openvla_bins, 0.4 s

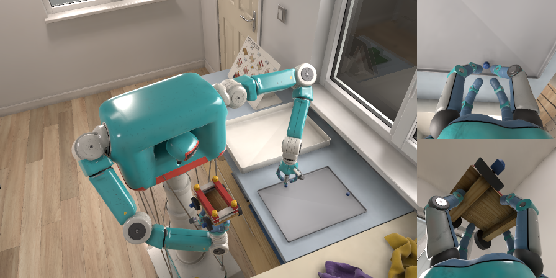R 22 212 1005, -7 -73 -68, 47 57 -67, 93, tips 0 -53 123, 39 0 123, 0 53 123, -42 0 123. L 354 183 1458, 8 73 68, -35 66 -67, 24, tips 0 19 123, 18 0 123, 0 -19 123, -19 0 123. Base. Camera 1203, -6 -73 -68

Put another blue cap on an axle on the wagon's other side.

128 128 128 128 128 128 159 128 128 128 127 125 127 128 128 128 128 128 128 128 133 133 128 128 128 49 128 128 128 128 128 128 128 128 128 128 128 128 128 128 128
